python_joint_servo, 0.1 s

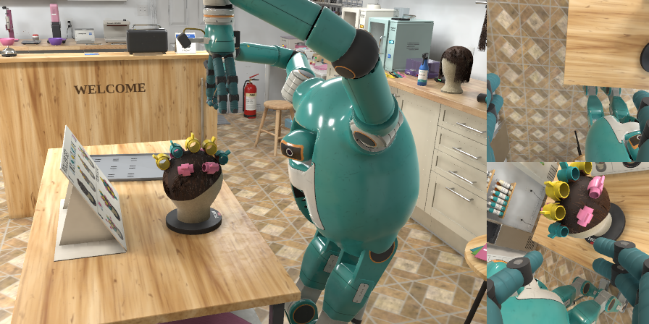R joints 120 137 -95 131 -34 62 -93, 303 -302 349, 36 72 -60, 38 -70 -61, 50, tips 0 -34 146, 12 33 147, -12 33 147. L joints 142 70 -99 66 -59 115 -63, 468 315 496, 0 0 -100, 0 -100 0, 126, tips 0 75 145, 12 -74 147, -12 -74 147. Torso joints 468. Base. Camera 727 1298 722, -29 -90 -34, -95 30 2
right.servo_j([2.101, 2.394, -1.667, 2.287, -0.589, 1.088, -1.615])
right.gripper.move(0.050)
right.move_thumb(0.000, -0.034, 0.146)
right.move_index(0.012, 0.033, 0.147)
right.move_middle(-0.012, 0.033, 0.147)
left.servo_j([2.476, 1.226, -1.721, 1.159, -1.033, 2.003, -1.097])
left.gripper.move(0.126)
left.move_thumb(0.000, 0.075, 0.145)
left.move_index(0.012, -0.074, 0.147)
left.move_middle(-0.012, -0.074, 0.147)
torso.move(0.468)
base.move(0.000, 0.000, 0.000)

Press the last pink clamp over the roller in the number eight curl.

right.servo_j([2.106, 2.402, -1.642, 2.272, -0.573, 1.122, -1.607])
